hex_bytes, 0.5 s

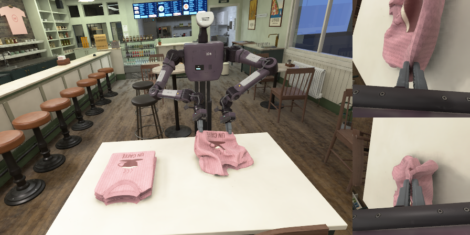R 108 587 1065, -2 74 -67, -39 61 69, 4. L 296 644 1121, -3 74 -67, -40 61 69, 7. Base. Camera 752, -3 42 91, 100 7 0

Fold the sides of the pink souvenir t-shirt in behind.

811B7885A89A7CEA55FC383B9928228967ECA73EE4800800800
